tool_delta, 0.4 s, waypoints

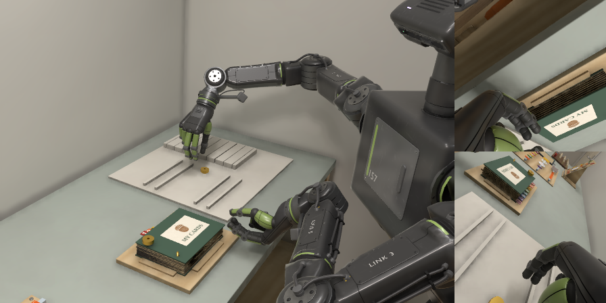R -47 602 1263, -1 100 -1, -49 -1 -87, 36, tips 15 21 125, 23 72 125, 6 72 125, -10 40 66, -22 39 60. L 56 590 903, -91 0 42, -5 -99 -10, 14, tips 15 -32 124, 24 -61 125, 6 -61 125, -10 -40 66, -22 -40 59. Base. Camera 1528, 3 42 90, 100 -7 0

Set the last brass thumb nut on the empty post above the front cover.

R515482543501500500499t500501500i500500500m500499500r500500500l500500500 L500500500500500500501t500500500i500500500m500500499r500500500l500500500 B500500500
